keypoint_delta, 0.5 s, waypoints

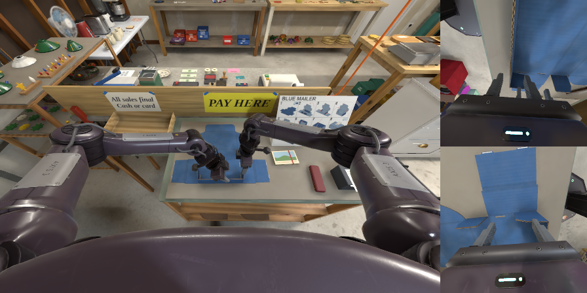R 118 679 357, -1 100 -1, -1 -1 -100, 79. L 31 658 289, 42 91 0, 0 0 100, 45. Base. Head 0 55. Camera 773, 0 82 57, 100 0 0

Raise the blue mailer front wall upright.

R501505498500499507500501497 L501501492499501499499500499 B500500500
